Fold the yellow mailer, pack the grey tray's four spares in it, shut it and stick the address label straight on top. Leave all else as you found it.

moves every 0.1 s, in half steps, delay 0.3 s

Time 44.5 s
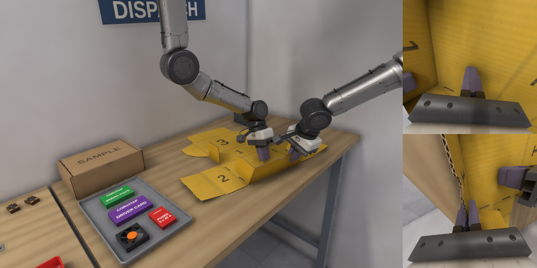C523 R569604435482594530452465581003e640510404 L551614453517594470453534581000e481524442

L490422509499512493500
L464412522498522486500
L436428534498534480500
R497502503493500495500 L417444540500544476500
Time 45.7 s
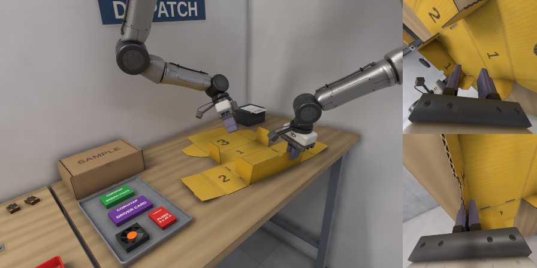C523 R569604436491598516450481584003e639512410 L522590466530584455526538589035e443515456

R497502506483500491500 L448518502502542460500
R497502503 L446518503503542459500
L448524496502542460500
L470540476502536466500
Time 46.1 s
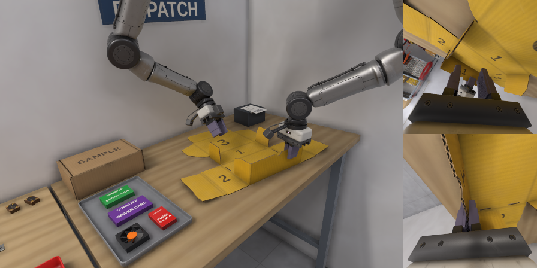C523 R568603437497600505449495586003e636514414 L510593467537575445562525575035e436510460

L496552457503528473500
L509544457502518485500
L510526472
hold
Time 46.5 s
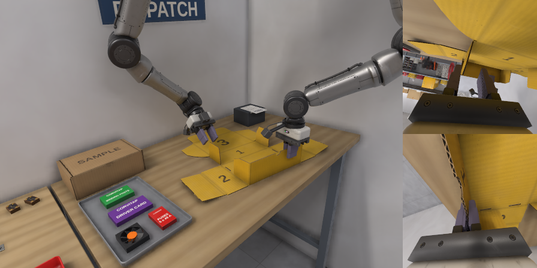C523 R568603438499600502449497586003e635515415 L502600464539565435583504555035e436510462

L502504496
hold
hold
L500500500500500500465
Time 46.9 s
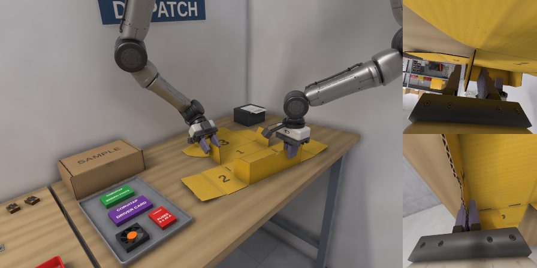C523 R568603438499600502449497586003e635515415 L503605459539564434586500550035e441513460

hold
hold
hold
hold
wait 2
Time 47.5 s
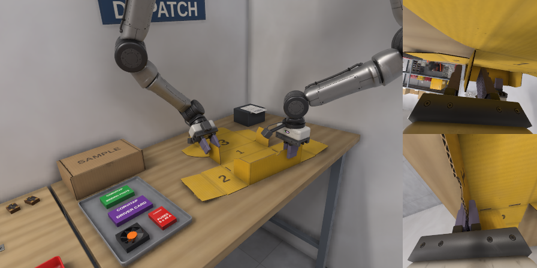C523 R568603438499600502449497586003e635515415 L503605459539564434586500551028e442513460

hold
hold
L500496497507500505500
L503492494514500509500
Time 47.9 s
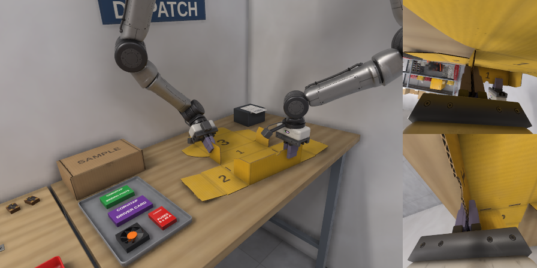C523 R568603438499600502449497586003e635515415 L503605459539564434586500551003e442513460

L505490490523500514500
L505488487529500517500
L508488485532502517500
L508488485530502518500
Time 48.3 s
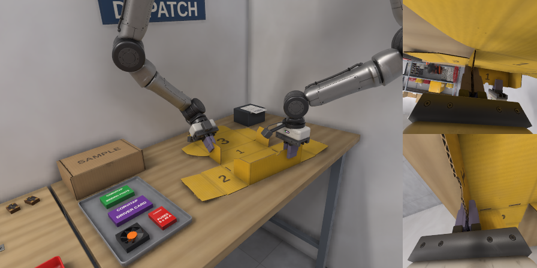C523 R568603438499600502449497586003e635515415 L504604459537569437586500551002e439512459

R500502500499502499500 L509490483532502520500
L511490482533502519500
L509492481533502519500
L511494479533500519500
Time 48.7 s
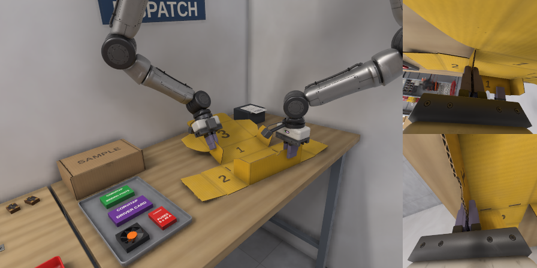C523 R568603438499600502449498586003e635515415 L505601456527585454586500551002e434510456

L512496481532500520500
L512496481532502520500
L511498482532502520500
L511500479532502520500
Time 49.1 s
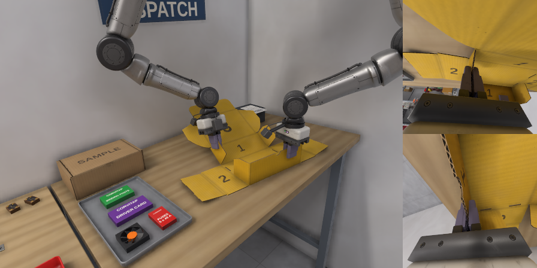C523 R568603438499600502449498586003e635515416 L507599452514596477586500551002e434510448

L511502479532502520500
L512504481532500520500
L512506481532500520500
L511508479532502520500
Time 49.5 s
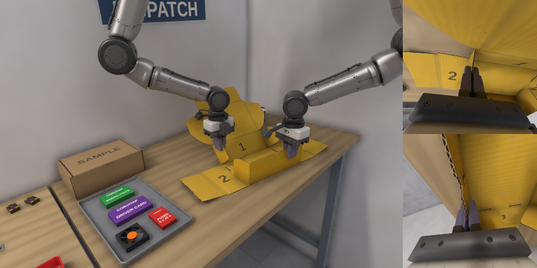C523 R568603438499600502449498586003e635515416 L510599449500600500586500551002e439513439

L509510481532502520500
L509510481532500520500
L509512483529500520500
L508512485526500517500
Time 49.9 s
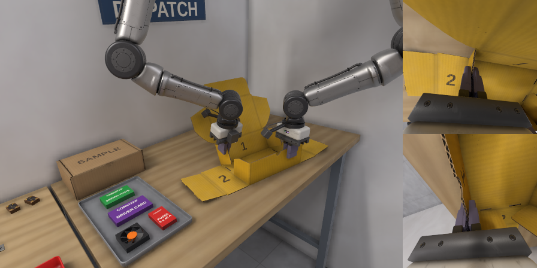C523 R568603438499600502449498586003e635515415 L512599445486596524586500551002e447516430

L506512486521500514500
L505510490518500511500
L503508492512502508500
L503506494507500505500
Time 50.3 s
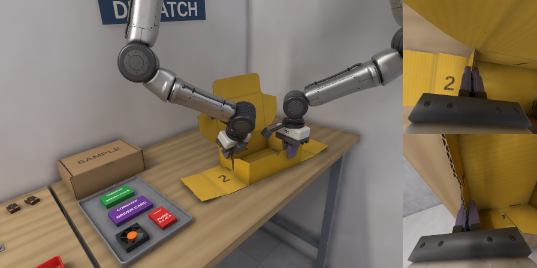C523 R568603438499600502449498586003e635515415 L514601441473585545586500551002e457518424

hold
L500504497
hold
hold
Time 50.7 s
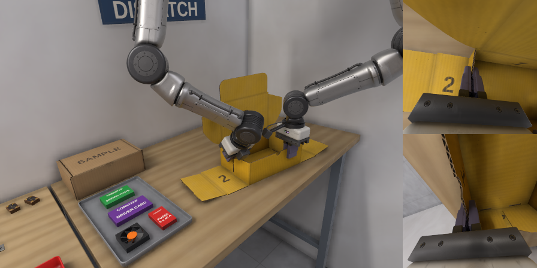C523 R568603438499600502449498586003e635515415 L515602440468578554586500551002e463519422

R500502500499500499512
hold
hold
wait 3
R503474500500504500500
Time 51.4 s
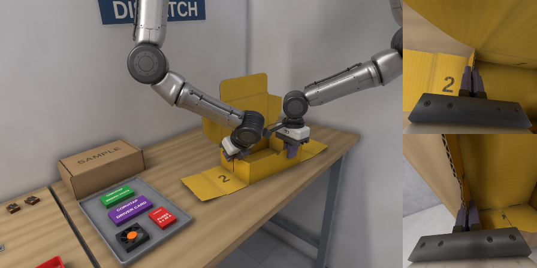C523 R568603438499600502449498586005e635515415 L515602440468578554586500551002e463519422

R507430502500510500500
R523416517500520500500
R549436542500534500500
R569464561497546500500
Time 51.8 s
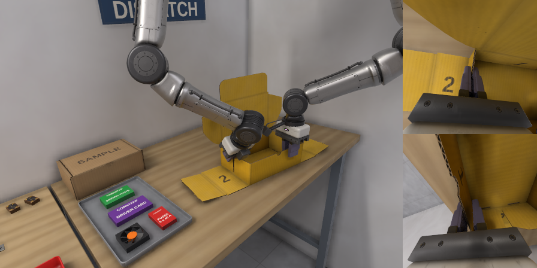C523 R568600438499600502451498587015e636515415 L515602440469578554586500551002e463519422

R576484566497552500500
R573492566500556500500
R571496563500556500500
R566498561499556499500
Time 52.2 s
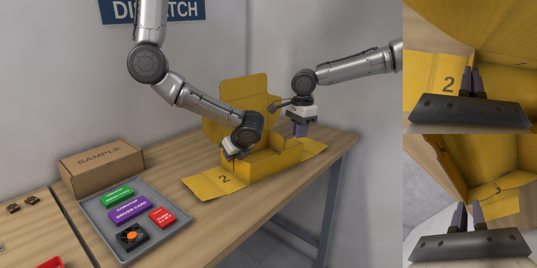C523 R579588447500600501475499597015e645510414 L515602440468578553586500551002e463519422

R561502561499556499500
R551508559500556500500
R544512557500556500500
R540514556500558500500
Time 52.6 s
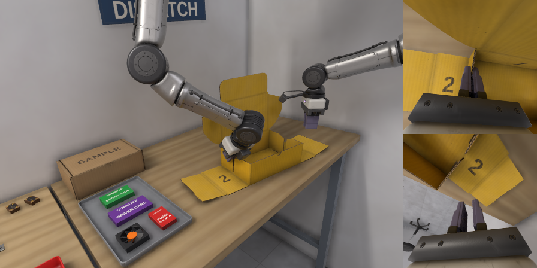C523 R593587461500600500517500599015e651506415 L515602440468578553586500551002e463519422

R537514556500556500500
R538518557500556500500
R542524561501556499500
R540544553501548499500
